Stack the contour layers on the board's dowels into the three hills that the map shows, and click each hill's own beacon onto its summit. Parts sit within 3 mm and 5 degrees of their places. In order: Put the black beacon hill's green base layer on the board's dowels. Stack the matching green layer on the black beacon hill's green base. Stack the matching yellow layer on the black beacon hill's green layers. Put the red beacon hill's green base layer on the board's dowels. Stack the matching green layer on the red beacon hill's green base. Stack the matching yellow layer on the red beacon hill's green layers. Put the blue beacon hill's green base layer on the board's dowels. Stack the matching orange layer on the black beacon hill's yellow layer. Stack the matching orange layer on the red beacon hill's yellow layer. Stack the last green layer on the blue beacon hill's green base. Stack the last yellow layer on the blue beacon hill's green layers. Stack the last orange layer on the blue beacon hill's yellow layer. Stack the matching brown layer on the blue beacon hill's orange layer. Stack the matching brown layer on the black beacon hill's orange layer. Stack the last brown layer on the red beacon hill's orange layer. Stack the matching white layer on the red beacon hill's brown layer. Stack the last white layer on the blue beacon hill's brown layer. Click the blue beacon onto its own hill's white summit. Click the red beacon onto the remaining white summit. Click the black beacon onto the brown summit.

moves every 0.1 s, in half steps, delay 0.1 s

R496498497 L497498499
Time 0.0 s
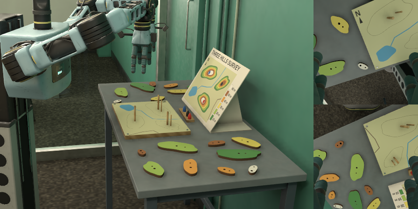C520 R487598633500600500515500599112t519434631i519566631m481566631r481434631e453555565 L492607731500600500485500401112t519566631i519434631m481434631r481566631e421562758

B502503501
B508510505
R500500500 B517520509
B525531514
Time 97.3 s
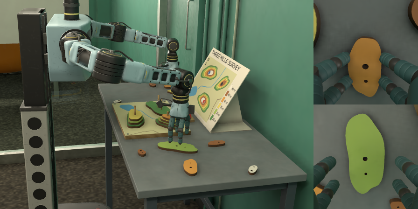C520 R523659615500600500532500595078t519453631i519547632m481547631r481453631e462584573 L525669810500600500436500577036t519525630i519473631m481474631r481526631e451599803

L492412481500496500500
L483388455500490500500
L472384422500484500500
L460398388500478500500
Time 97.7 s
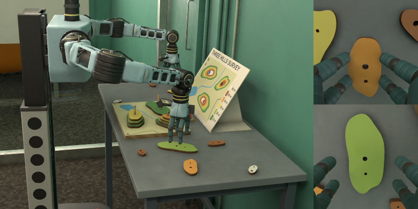C520 R523659615500600500532500595078t519453631i519547632m481547631r481453631e462584573 L524656806500600500434500575036t518525630i519473631m481474631r481526631e448593806

L451422363498474501500
L448452348499470503500
L445476343499468503500e507498496
L446492341498468501500e518498491
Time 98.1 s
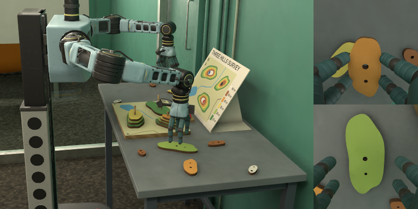C520 R523659615500600500532500595078t519453631i519547632m481547631r481453631e462584573 L517644784501600501423500564036t518525630i519473631m481474631r481526631e444590809

L444498341496468502500
L444500341496468502500
L443502340496468502500
L445502339498468501500
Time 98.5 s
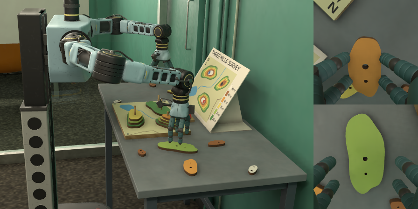C520 R523659615500600500532500595078t519453631i519547632m481547631r481453631e462584573 L509643759500600501413500549036t518525630i519473631m481474631r481526631e448590807

L445504339498468501500
L446502341498468501500e575512432
L444502341498468501500e576512423
L444502341497468499500e577508411
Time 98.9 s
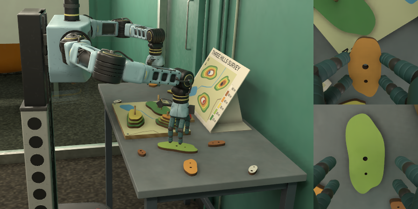C520 R523659615500600500532500595078t519453631i519547632m481547631r481453631e462584573 L500644733500600501406500533036t518525630i519473631m481474631r481526631e458592799

L443502340497468499500
L443502340497468499500
L444502341498468501500
L444502341498468501500
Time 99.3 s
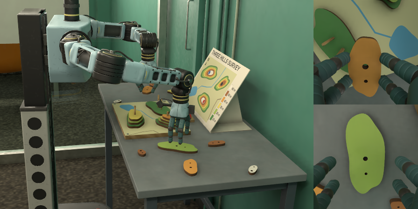C520 R523659615500600500532500595078t519453631i519547632m481547631r481453631e462584573 L492645707500600501401500516036t518525630i519473631m481474631r481526631e470594783

L445502343497470499500
L449502355497472499500
L454502372497474499500
L464500408497480499500
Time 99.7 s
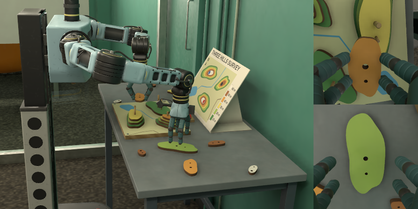C520 R523659615500600500532500595078t519453631i519547632m481547631r481453631e462584573 L484645683500600501400500499036t518525630i519473631m481474631r481526631e478596761

L475500441
L487500471t500474490i500542478m500540479
L494500489497498499500
hold
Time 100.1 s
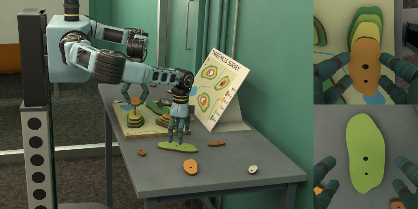C520 R523659615500600500532500595078t519453631i519547632m481547631r481453631e462584573 L480645673500600501400500492036t519525630i519473631m481474631r481526631e479597749

hold
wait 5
L496502502500504500500
L496504502500508500500
L496506502501508497500
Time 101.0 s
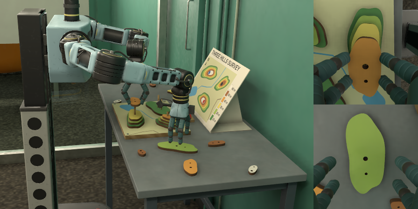C520 R523659615500600500532500595078t519453631i519547632m481547631r481453631e462584573 L480646672500600500400500492036t519525630i519473631m481474631r481526631e479597749

L496508502
L496510502
L496512502
L498510501
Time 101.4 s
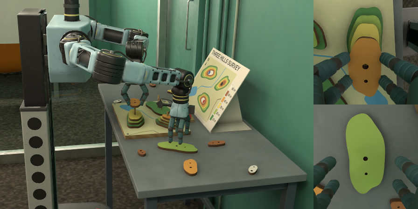C520 R523659615500600500532500595078t519453631i519547632m481547631r481453631e462584573 L480647672501600501400501496036t519525630i519473631m481474631r481526631e479598749

L498508501
L498506501
hold
hold
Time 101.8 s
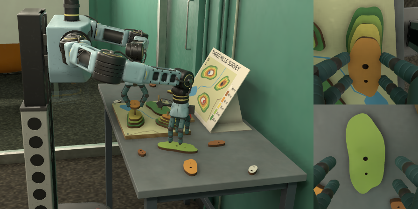C520 R523659615500600500532500595078t519453631i519547632m481547631r481453631e462584573 L480649672501600501400501496036t519525630i519473631m481474631r481526631e479598748

hold
L497508504e501496497
L497516504
L499524503
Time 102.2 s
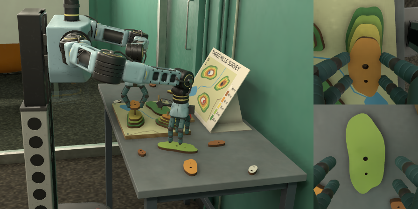C520 R523659615500600500532500595078t519453631i519547632m481547631r481453631e462584573 L480650672501600501400501496036t519525630i519473631m481474631r481526631e479598749

L498530501
L498532501
L496532502
L496526502
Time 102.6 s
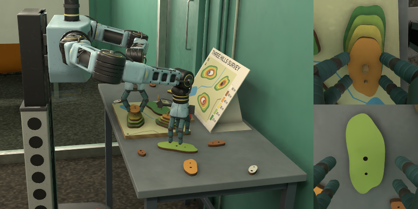C520 R523659615500600500532500595078t519453631i519547632m481547631r481453631e462584573 L480654672501600501400501496036t519525630i519473631m481474631r481526631e479600749

L498518501
L498510501
hold
hold
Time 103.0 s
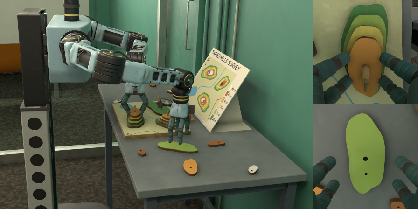C520 R523659615500600500532500595078t519453631i519547632m481547631r481453631e462584573 L480658672501600501400501496036t519525630i519473631m481474631r481526631e478601749

hold
R497514504
R497530504
R497546504e516506509
R499552503
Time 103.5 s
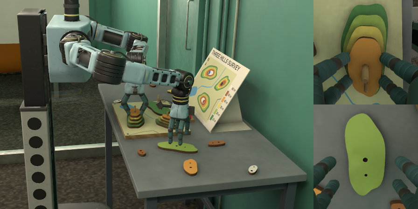C520 R523661615500600500532500595078t519453631i519547632m481547631r481453631e463585573 L480658672501600501400501496036t519525630i519473631m481474631r481526631e478602749

R498546501
R498536501
L496500502
R496508502
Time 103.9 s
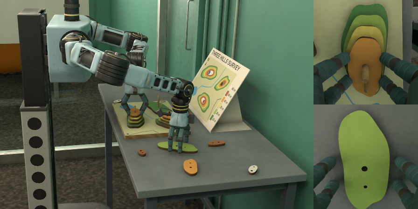C520 R523669615500600500532500595078t519453631i519547632m481547631r481453631e465586575 L480658672501600501400501496036t519525630i519473631m481474631r481526631e478601749

hold
Rt499499500i500501499
hold
hold
Rt500511500i500489500m500488500r500512500 Lt500487496i500523492m500522492r500479492
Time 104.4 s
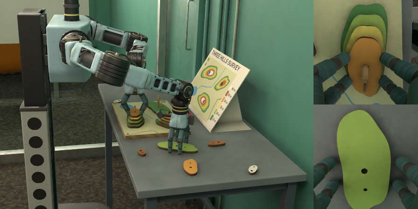C520 R523670615500600500532500595079t518452631i519548631m481547631r481452631e465586575 L480658673501600500400501496036t519525630i519473631m481474631r481526631e478601749

R498500501500500500500i500487500 Lt500501500i500501500m500501500r500501500
Rt500511500i500487500m500488500r500512500 L499498503499500503500t500502500i500498500m500498500r500502500
Rt500512500i500489500m500488500r500512500 Lt500504500i500496500m500496500r500504500
Rt500510499i500484498m500484498r500516498 Lt500507500i500493500m500493500r500508500
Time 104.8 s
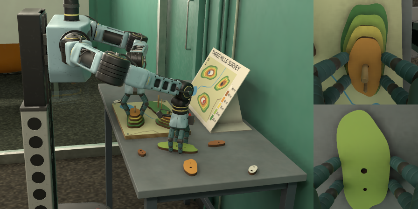C520 R523670615500600500532500595062t518461631i519539631m481540631r481460631e465586575 L480658673500600500400501496041t519528630i519470631m481471631r481528631e478601749

Rt500521496i500467492m500467492r500533492 L498496501t500508501i500493500m500493500r500508500
Rt500530492i500454483m500454484r500545484 L498486501i500496500m500495500r500505500
L498472501m500498500
Rt500528492 L498446501
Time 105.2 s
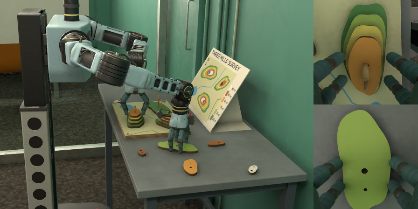C520 R523670615500600500532500595058t518463631i519538631m481538631r481463631e465586575 L480657673500600500400500496055t519535631i519464631m481465631r481535631e478601749

L498424501
R498490501 L499428503
R498476501 L501446506
R498442501 L507470521500508500500
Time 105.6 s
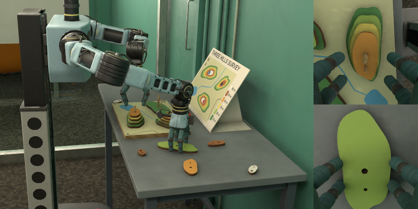C520 R523669615500600500532500595058t518463630i519538631m481538631r481463631e465586575 L480646673500600500400500496055t519536631i519464631m481465631r481535631e479598749

R497412504 L516486543500516500500
R496388514500502500500 L534494580500530500500
R491384530500506500500 L550498610500540500500
R486398562498516501500e515470510 L560500633500550500500e478486619
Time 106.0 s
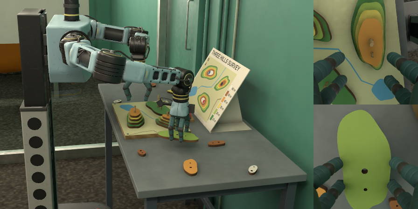C520 R523656616500600500533500595058t518463630i519538631m481538631r481463631e462584573 L484643680500600500400500506055t519536631i519464631m481465631r481535631e479596755

R481422599498526501500e534468525 L567500646500556500500
R475452631498534501500 L570500651502558499500
R469476650500538500500 L571500653502558499500
R467492658501542502500 L568500652502558499500
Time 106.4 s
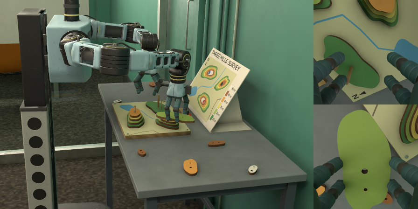C520 R521644632500600499546500589058t518463630i519538631m481538631r481463631e466579576 L495644703500600499407500536055t519536631i519464631m481465631r481535631e475594775

R465498664503542501500e580486586 L568500652502558499500
R466502666503544501500e581486600 L570504651502558499500
R466502666502544499500e577490609 L571510653502558499500
R466504666502544499500e571494619 L571520653502558499500
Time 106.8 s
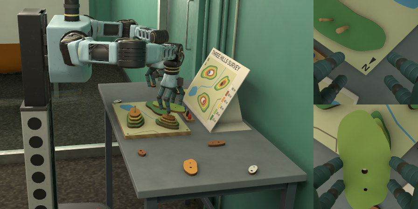C520 R516644658500600499565501576058t518463630i519538631m481538631r481463631e479577589 L507644727500600499423501564055t519536631i519464631m481465631r481535631e466593790

R466504666502542499500e562498628 L569530654502558499500
R465506667503542501500e552498640 L570538651502558499500
R465504664503542501500 L570542651502556499500
R468504651502540499500 L570542651504556498500
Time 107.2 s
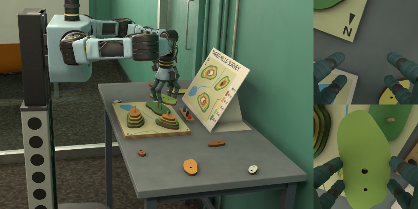C520 R511645684499600499582501558058t518463630i519538631m481538631r481463631e490575609 L518649752499600499448501586055t519536631i519464631m481465631r481535631e458592799

R471504631502536499500 L568544647504556498500
R477502596504526498500 L562542637503554496500
R485502560504516498500 L554536618503546496500
R493500529 L539526586503534496500
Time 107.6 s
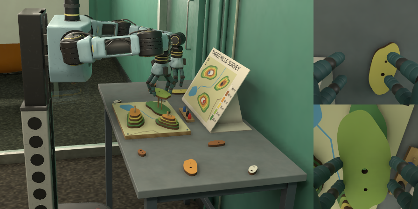C520 R507645705499600499591501541058t518463630i519538631m481538631r481463631e494576630 L529656776499600499477501597055t519536631i519464631m481465631r481535631e457594800

L526516552504522498500
hold
R497498499 L505502509
hold
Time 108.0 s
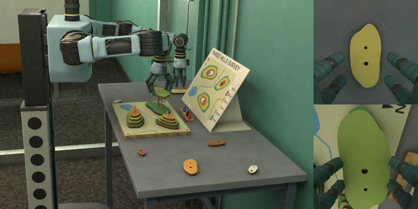C520 R507646707500600500592500540058t518463630i519538631m481538631r481463631e494577633 L534659785499600500489500599055t519536631i519464631m481465631r481535631e459595798

hold
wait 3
L498498496
R497498495 L498498492
hold
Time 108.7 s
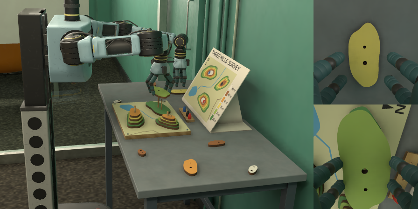C520 R507645707500600500592500540058t518463630i519538631m481538631r481463631e494577633 L534659785500600500489500599055t519536631i519464631m481465631r481535631e459595798

hold
hold
hold
R499502498 Lt500503500i500497500m500496500r500504500
R498506496 Lt500507500i500493500m500493500r500507500
